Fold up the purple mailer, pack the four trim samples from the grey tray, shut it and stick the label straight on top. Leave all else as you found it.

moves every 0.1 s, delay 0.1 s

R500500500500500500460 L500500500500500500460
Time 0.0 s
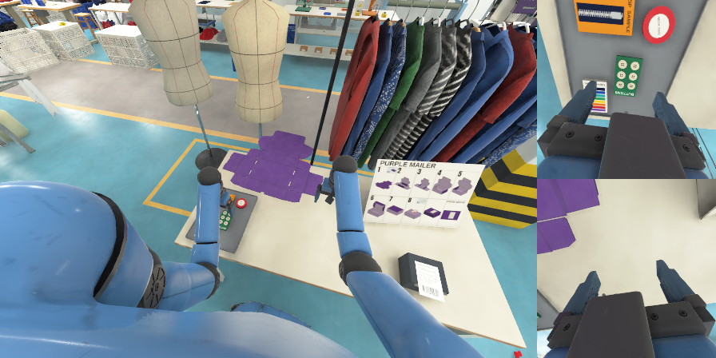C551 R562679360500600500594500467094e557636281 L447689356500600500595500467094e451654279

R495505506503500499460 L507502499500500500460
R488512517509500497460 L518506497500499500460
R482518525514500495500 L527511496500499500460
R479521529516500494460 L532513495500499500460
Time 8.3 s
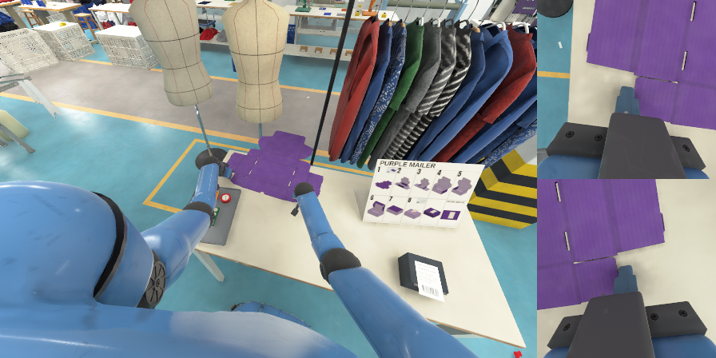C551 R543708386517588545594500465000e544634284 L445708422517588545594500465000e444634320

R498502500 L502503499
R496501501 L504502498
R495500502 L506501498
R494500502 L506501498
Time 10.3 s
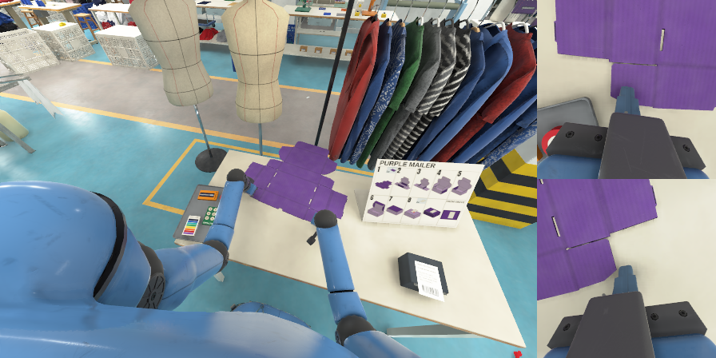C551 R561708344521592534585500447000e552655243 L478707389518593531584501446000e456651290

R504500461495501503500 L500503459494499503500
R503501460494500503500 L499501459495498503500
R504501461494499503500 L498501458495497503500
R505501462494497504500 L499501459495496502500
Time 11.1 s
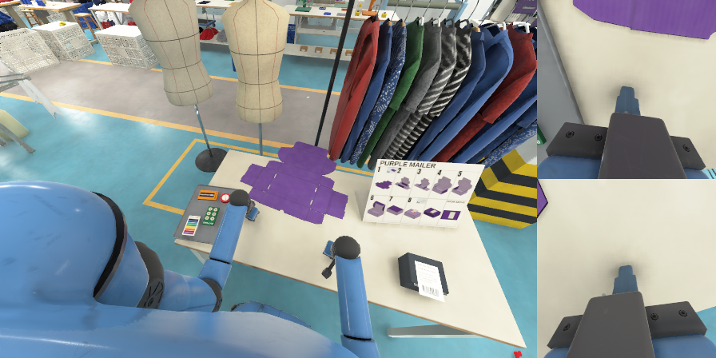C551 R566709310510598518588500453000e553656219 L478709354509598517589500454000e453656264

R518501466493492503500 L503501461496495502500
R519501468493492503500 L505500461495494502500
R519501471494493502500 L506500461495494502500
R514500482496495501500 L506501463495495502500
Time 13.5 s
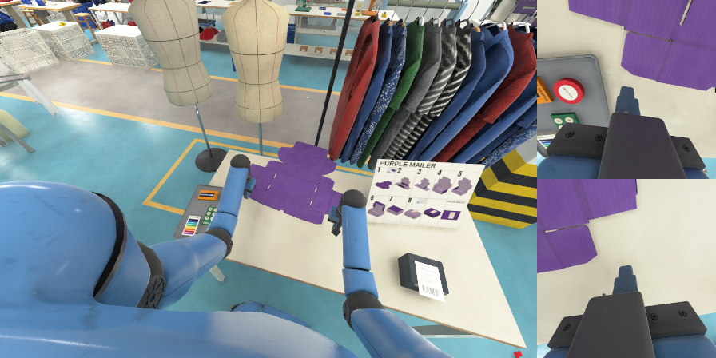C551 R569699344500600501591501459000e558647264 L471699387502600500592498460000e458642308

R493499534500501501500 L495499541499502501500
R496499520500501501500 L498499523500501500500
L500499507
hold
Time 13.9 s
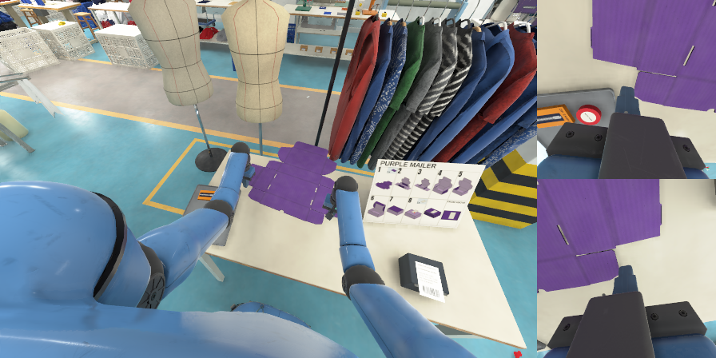C552 R567699354499600500591501458000e559641273 L470699398501600498591498458000e459633319

hold
hold
hold
hold
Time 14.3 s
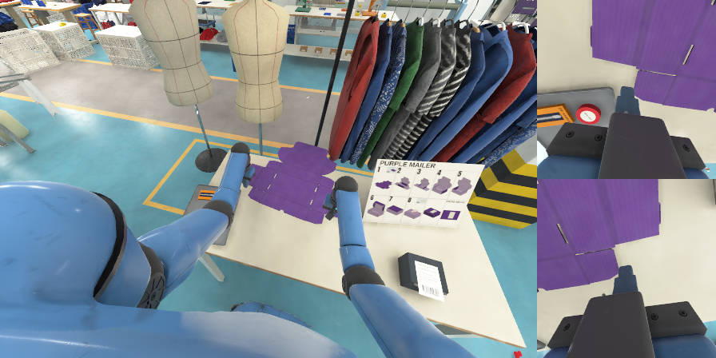C551 R567699354499600501591501458000e559641274 L470699399501600499591498458000e459633320

L500501501
hold
hold
hold
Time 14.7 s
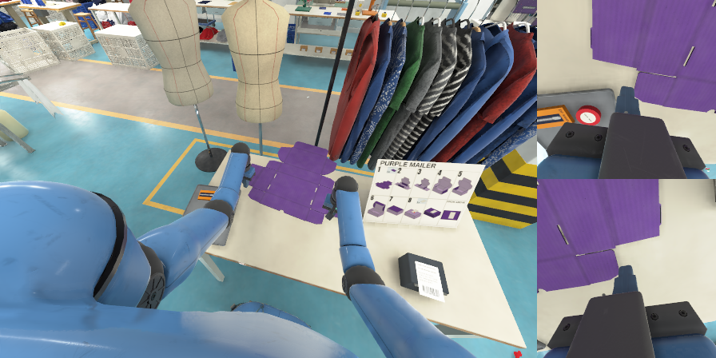C551 R567699354499600501591501458000e559641274 L470699399501600499591498458000e459633320

R499510500 L501509498
R498519501 L502519497
R498521501 L501522497
R499519500 L501519499
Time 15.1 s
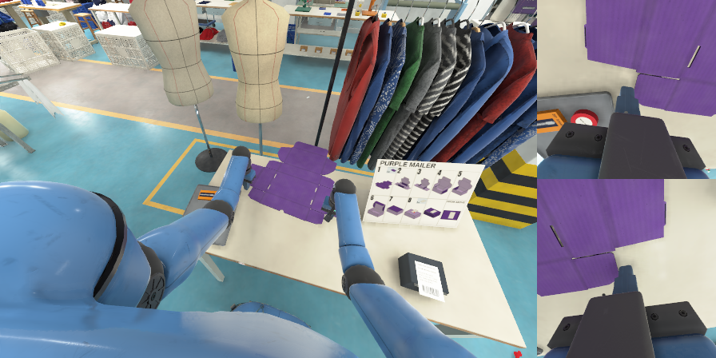C551 R566706354499600500591501458000e559641274 L470706398501600499591498458000e459633320

R499514499 L500513500
R500509499 L500507500
R500504500 L500503499
hold
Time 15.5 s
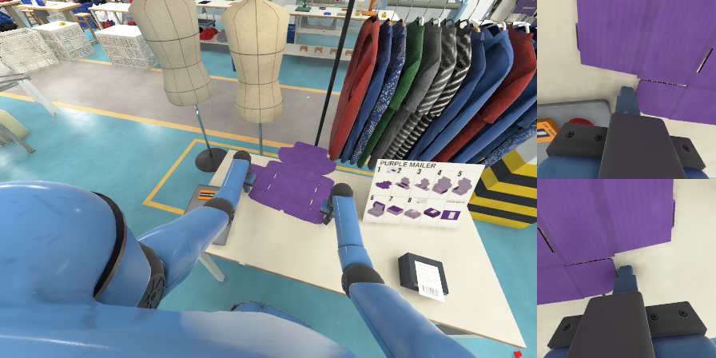C551 R566710355499600501591501458000e559641275 L471709398501600500591499458000e460632322

hold
R495501502 L504501497
R491500505500499501500 L508500495500499500500
R491499505 L507500496
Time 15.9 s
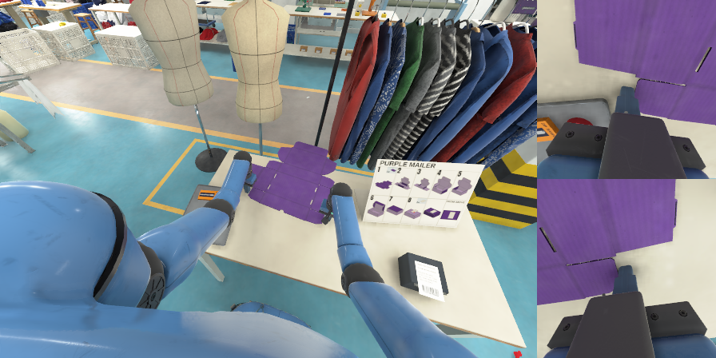C551 R565709355499600500591501459000e558640276 L472709397501600500591499459000e460633320

R494498503
R494496503 L504500498
R494491503
R492482504501500501500
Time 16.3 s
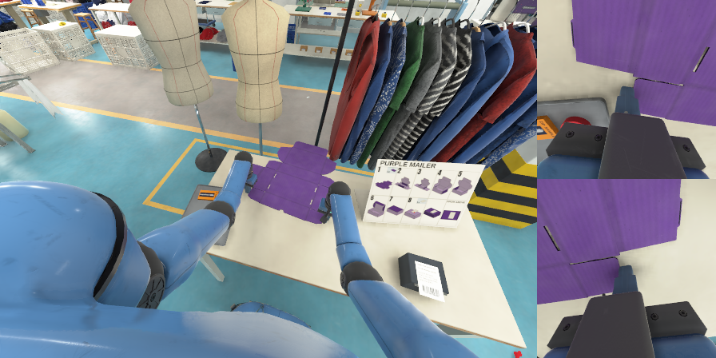C551 R564708355499600500591500459000e558640276 L472709397500600500591500459000e460634319

R488475505
R483473507
R479476509
R473482512
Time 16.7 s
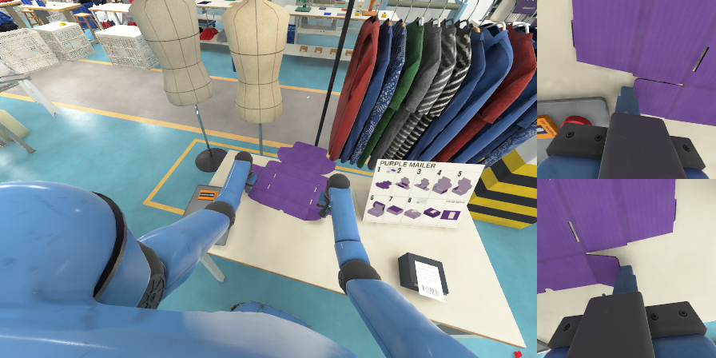C551 R560697358500600500591500458000e556639278 L471709397500600501591500459000e460634320

R470491513
R467501514
R467506515
R469513514
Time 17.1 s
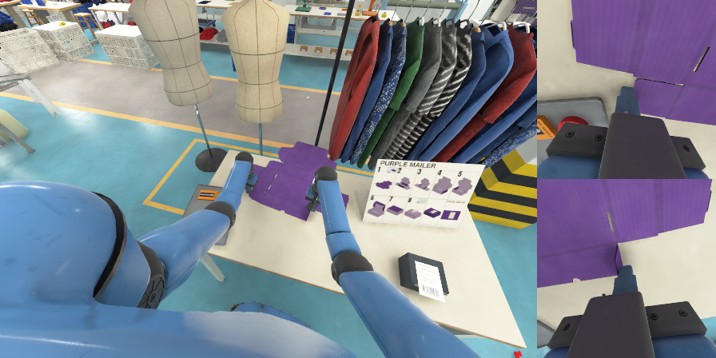C551 R546696363499600500591501459000e550634283 L473709396501600500591499459000e460634319

R472520512
R479524509
R486524507
R493518504
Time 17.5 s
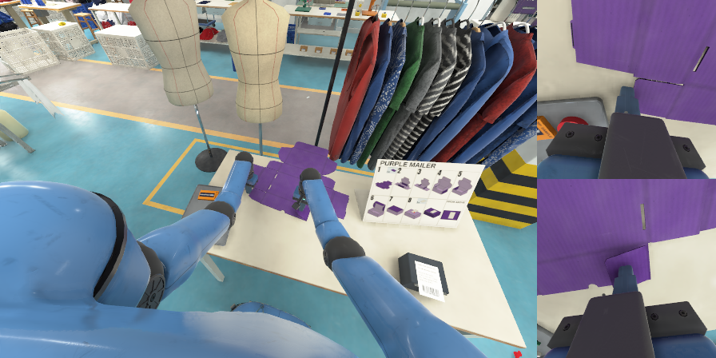C551 R536706368499600500591501459000e546627291 L473709396501600500591499459000e461634319

R498510501
R499508499 L503500498
R500510499 L505501497
L507502497
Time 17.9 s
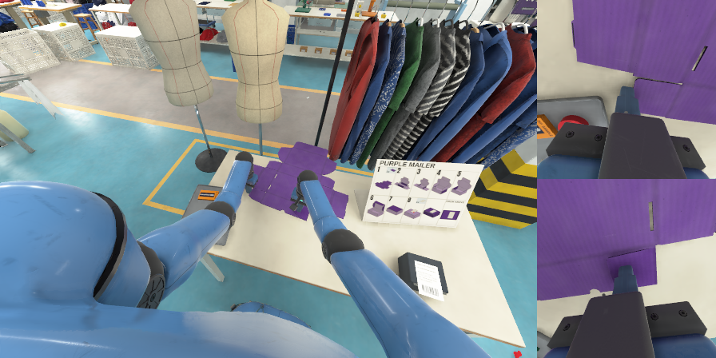C551 R536707369499600501591502459000e545624293 L473709397501600501591500459000e461634320

L507501497
L507499498
R499510500 L507495497
L510486496
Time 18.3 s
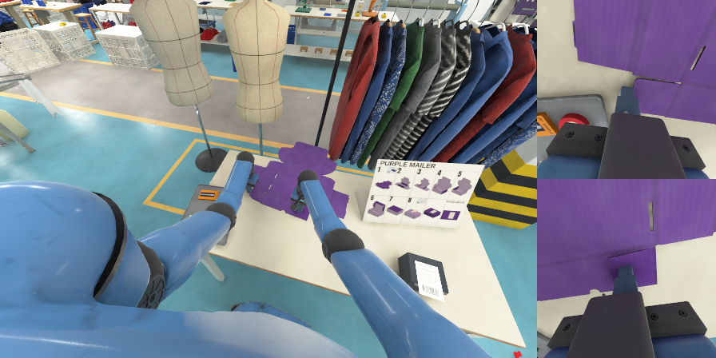C551 R536707369499600501591501459000e546624294 L474707397500600501591500459000e462635319

L513479495
L518479493
L522481491
L527487489
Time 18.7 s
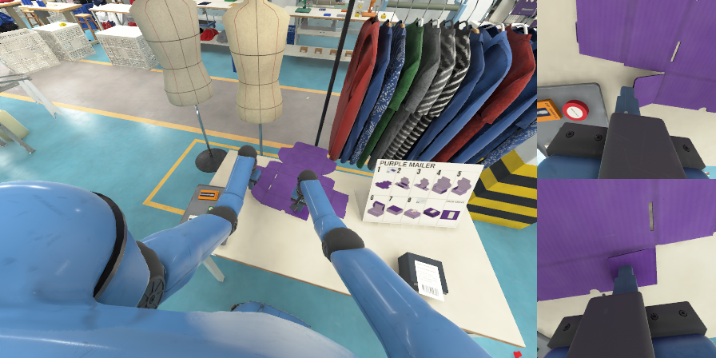C551 R536707369499600501591501459000e546624294 L479695395500600501591500459000e463637317

L530494488
L534505486
L534510487
L531516488499500499500
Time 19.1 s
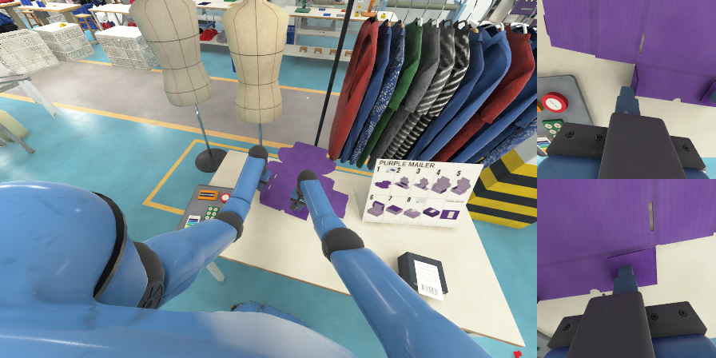C551 R535707369498600501591502459000e545624294 L492695389501600500591499459000e468639313

L527522489
L521527492
L514527496
L507517499
